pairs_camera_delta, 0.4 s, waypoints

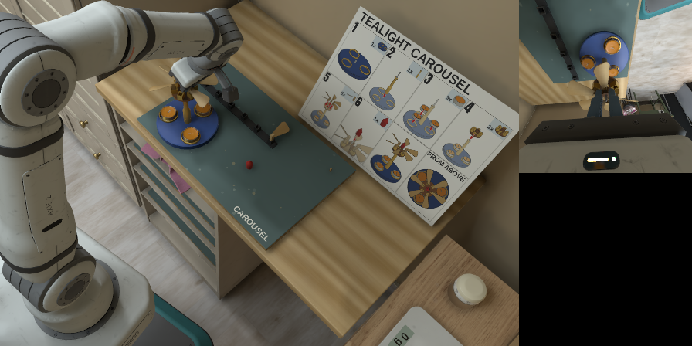R -150 -191 1000, -36 20 91, -72 56 -40, 11. Camera 938, 7 -52 -85

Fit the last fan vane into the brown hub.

position x=+0 y=-4 z=-6
